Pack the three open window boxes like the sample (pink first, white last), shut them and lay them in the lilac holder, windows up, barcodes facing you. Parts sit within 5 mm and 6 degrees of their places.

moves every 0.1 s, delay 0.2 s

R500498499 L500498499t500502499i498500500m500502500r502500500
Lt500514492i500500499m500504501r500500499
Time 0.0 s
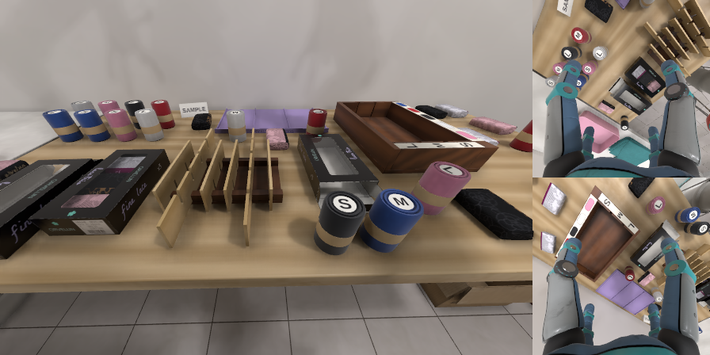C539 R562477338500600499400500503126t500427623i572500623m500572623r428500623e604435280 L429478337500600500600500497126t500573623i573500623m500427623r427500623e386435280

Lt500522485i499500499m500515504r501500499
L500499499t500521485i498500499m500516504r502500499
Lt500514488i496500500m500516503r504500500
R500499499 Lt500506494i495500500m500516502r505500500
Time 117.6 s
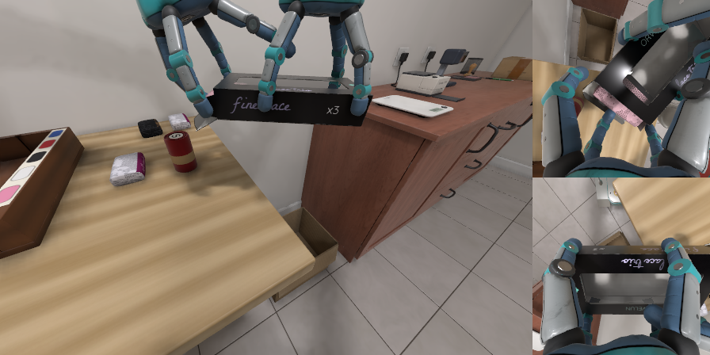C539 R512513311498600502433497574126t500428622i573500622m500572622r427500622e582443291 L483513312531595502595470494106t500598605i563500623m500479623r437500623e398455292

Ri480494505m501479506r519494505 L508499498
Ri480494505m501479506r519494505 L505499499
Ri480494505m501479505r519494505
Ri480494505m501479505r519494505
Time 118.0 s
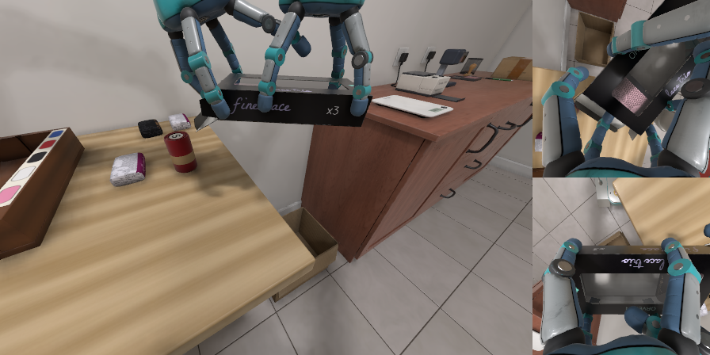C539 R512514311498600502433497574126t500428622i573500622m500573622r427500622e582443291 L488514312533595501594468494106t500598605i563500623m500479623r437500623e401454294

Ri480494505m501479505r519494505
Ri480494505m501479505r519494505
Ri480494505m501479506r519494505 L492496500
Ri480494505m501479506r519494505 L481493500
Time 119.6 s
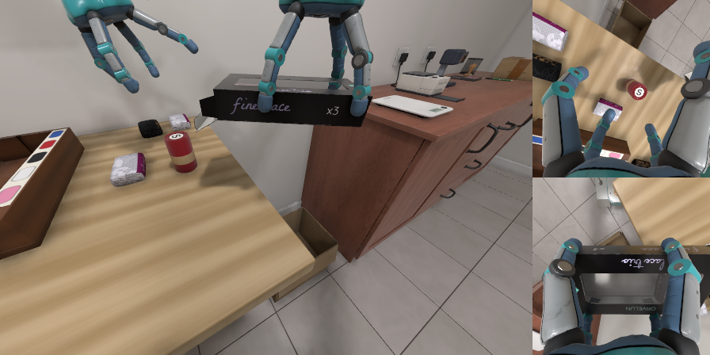C539 R512514311498600502433497574126t500428622i573500622m500573622r427500622e582443291 L446513335525597506594475522106t500598605i563500623m500479623r437500623e381454282

Ri480494505m501479505r519494505 L462514534499487501500
Ri480494505m501479506r519494505 L461515535500487501500
Ri480494505m501479506r519494505 L465520532500488501500
Ri480494505r519494505 L470526527500489501500
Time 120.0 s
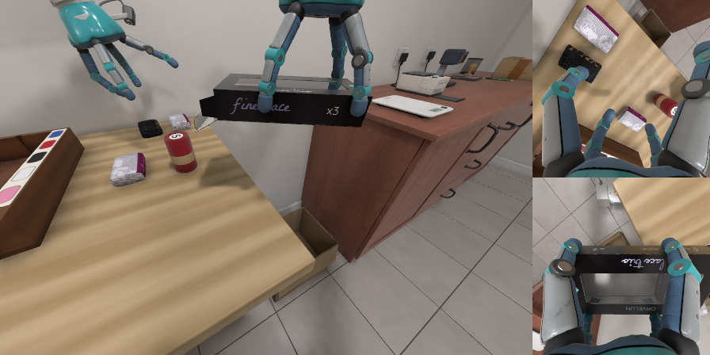C539 R512514311498600502433497574126t500428622i573500622m500572622r427500622e582443291 L427521353521597510587477543106t500598605i563500623m500479623r437500623e382459283

Ri480495505r519495505 L480527518500492501500
Ri480495505m501479505r519495505 L490525508
Ri480495505m501479505r519495505 L496516501
Ri480495505m501479505r519495505
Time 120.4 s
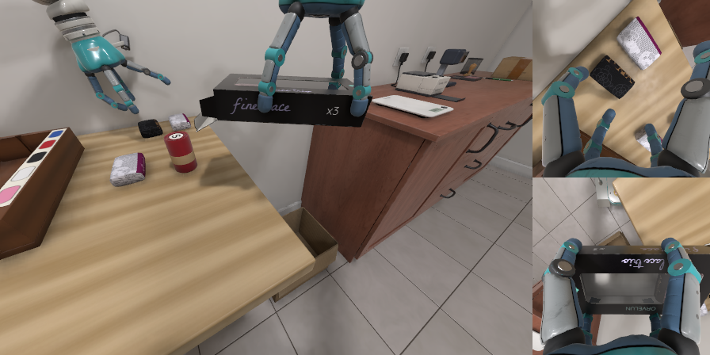C539 R512514311498600502433497574126t500428622i573500622m500573622r427500622e582443290 L415533363518598511581479555106t500598605i563500623m500479623r437500623e387466288

Ri480495505m501479505r519495505 L500499499
Ri480494505r519495505
Ri480494505r519495505
Ri480494505r519494505 L497501503500499500500
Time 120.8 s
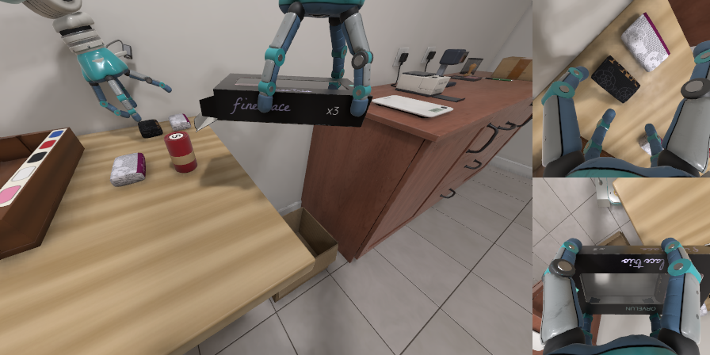C539 R512514311498600502433497574126t500428622i573500622m500572622r427500622e582443291 L415536363518598512581479555106t500598605i563500623m500479623r437500623e388469288

Ri480494505r519494505 L493505508500499501500
Ri480494505r519494505 L494512507
Ri480494505r519494505 L497517503
Ri480494505r519494505 L499518501
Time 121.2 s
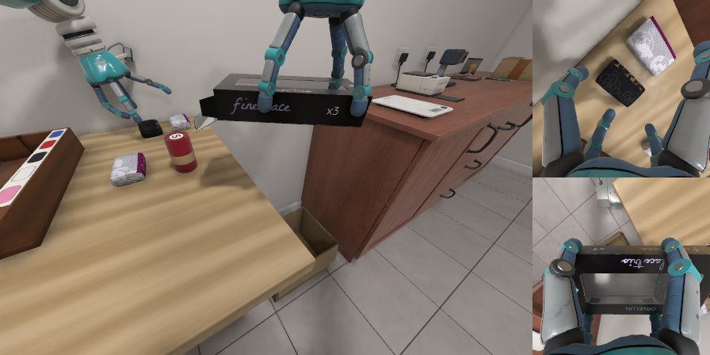C539 R512514311498600502433497574126t500428622i573500622m500572622r427500622e582443291 L413538366517598512581479555106t500598605i563500623m500479623r437500623e390470289

Ri481494505r519494505 L500516500
Ri481494505r519494505 L501514499
Ri481494505r519494505 L500512499500499500500
Ri480494505r519494505 L499507499
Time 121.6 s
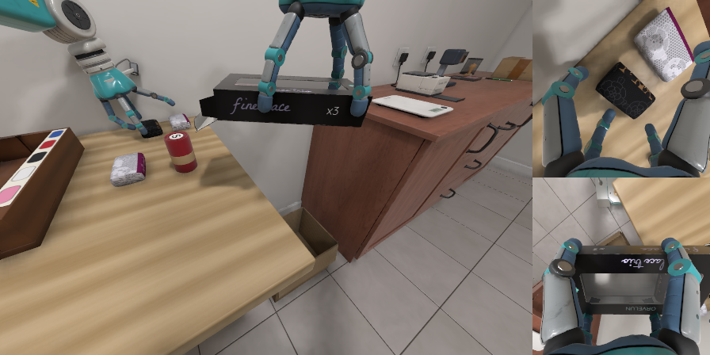C539 R512514311498600502433497574126t500428622i573500622m500572622r427500622e582443291 L413546366517598512581479555106t500598605i563500623m500479623r437500623e393475291

Ri481494505r519494505 L500502499
Ri481494505r519494505
Ri481494505r519494505
Ri481494505r519494505 Li497500500r504500500
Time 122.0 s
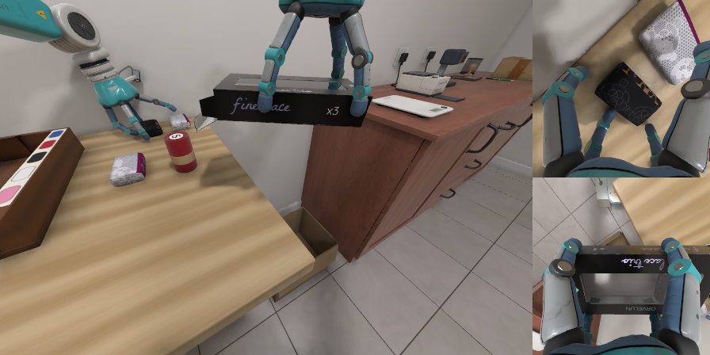C539 R512514311498600502433497574126t500428622i573500622m500572622r427500622e582443291 L413549366517598512580479556106t500598605i563500623m500479623r437500623e394477291

Ri481494505r519494505 Li487500502r513500502
Ri481494505r519494505 Li487500502r513500502
Ri481494505r519494505 Li487500501r513500501
Ri481494505r519494505 Li488500500r513500500
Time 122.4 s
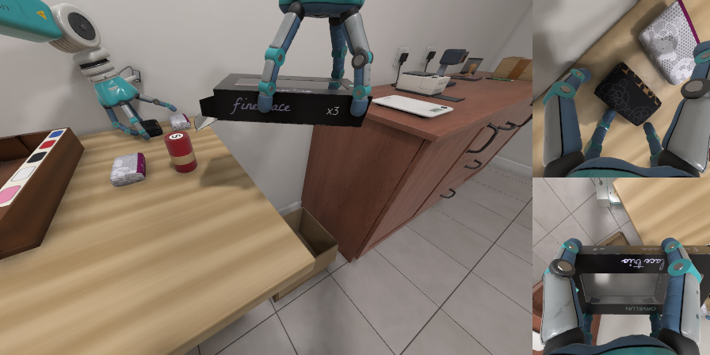C539 R512514311498600502433497574126t500428622i573500622m500572622r427500622e582443291 L413549366517598512580479556106t500598605i557500624m500479623r443500624e394477291

Ri481494505r519494505 Li490500500r511500500
Ri481494505r519494505 Li492500499r509500499
Ri481494505r519494505 Li490500499r511500499
Ri481494505r519494505 Li489500499r512500499
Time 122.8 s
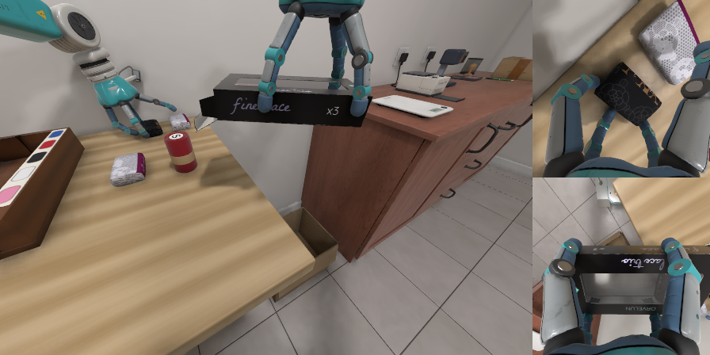C539 R512514311498600502433497574126t500428622i573500622m500572622r427500622e582443291 L413549366517598512580479556106t500598605i546500625m500479623r454500625e394477291

Ri481494505r519494505
Ri481494505r519494505
Ri481494505r519494505 Li489500499
Ri481494505r519494505
Ri481494505r519495505
Ri481494505r519495505 L500490499
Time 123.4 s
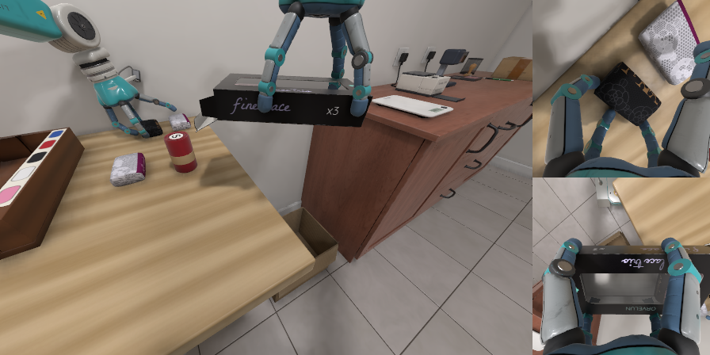C539 R512514311498600502433497574126t500428622i573500622m500572622r427500622e582443291 L413549366517598512580479556106t500598605i546500624m500479623r455500624e394477291

Ri481494505r519495505 L500479499
Ri481494505r519495505 L501466497
Ri481494505r519495505 L503456494
Ri481494505r519495505 L509455487500502500500
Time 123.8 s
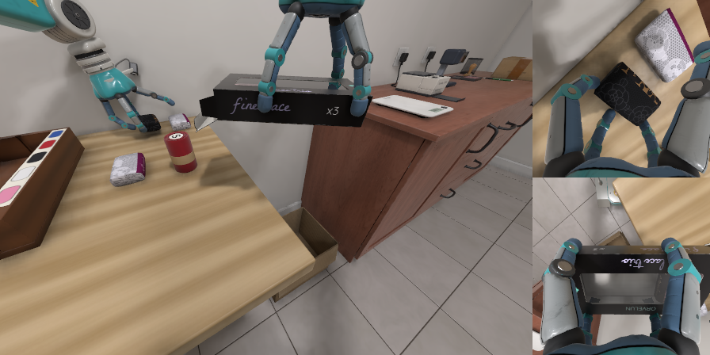C539 R512514311498600501433497574126t500428622i573500622m500572622r427500622e582443291 L413543366517598512580479556106t500598605i546500624m500479623r455500624e393475290

Ri481494505r519495505 L517460479500505500500
Ri481494505r519495505 L526469472500508501500
Ri481494505r519495505 L533478468500511501500
Ri481494505r519495505 L536483466500512501500e492484492
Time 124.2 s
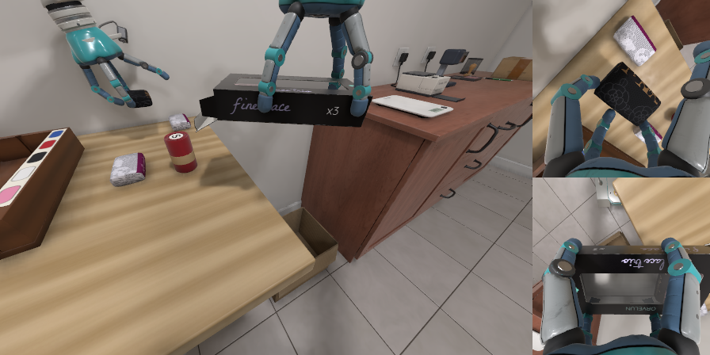C539 R512514311498600501433497574126t500428622i573500622m500572622r427500622e582443291 L418526360517598511583480552106t500598605i546500624m500479623r455500624e386464287

Ri481494505r519495505 L537484466500513501500e496485495
Ri481494505r519495505 L537484466500513501500e498487496
Ri481494505r519495505 L537484466500513500500
Ri481494505r519495505 L536485466500512500500
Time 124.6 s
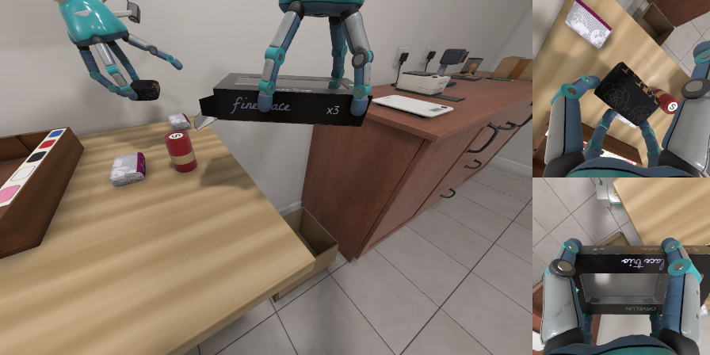C539 R512513311498600501433497574126t500428622i573500622m500572622r427500622e582443291 L434519345517598509592481535106t500598605i546500624m500479623r455500624e382457283

Ri481494505r519495505 L536484466500512501500
Ri481494505r519495505 L537484466500513501500
Ri481494505r519495505 L537484466500513501500
Ri481494505r519495505 L536485467500512501500
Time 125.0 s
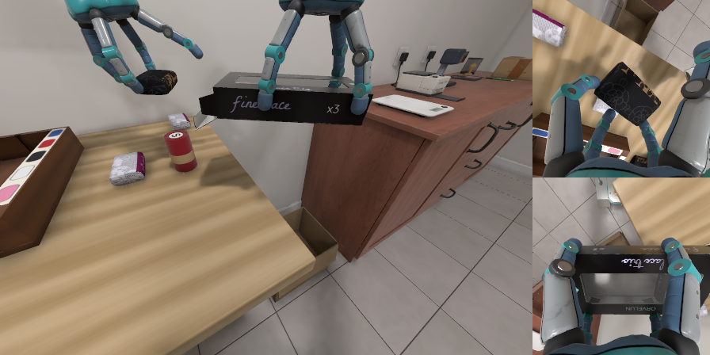C539 R512513311498600502433497574126t500428622i573500622m500572622r427500622e582443291 L450512331517598506597482518106t500598605i546500624m500479623r455500624e383452283

Ri481494505r519495505 L534485468500512501500
R499499499500500501500i481494505r519495505 L528488473500510500500
R498499499i481494505r519495505 L520491481500507500500
Ri481494505r519495505 L511494489500504500500
